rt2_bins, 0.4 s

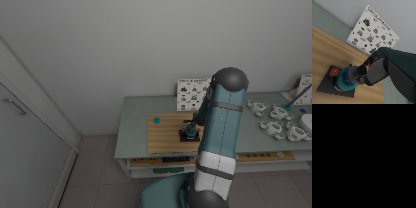R 506 -209 944, 1 0 -100, 89 -46 0, 15, tips 16 27 124, 16 68 125, 6 45 63. Camera 18 159 1739, 67 -12 -73, -18 -98 0

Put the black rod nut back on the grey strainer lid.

0 128 128 120 128 128 128 254 128 128 128 128 128 128 128 128 128
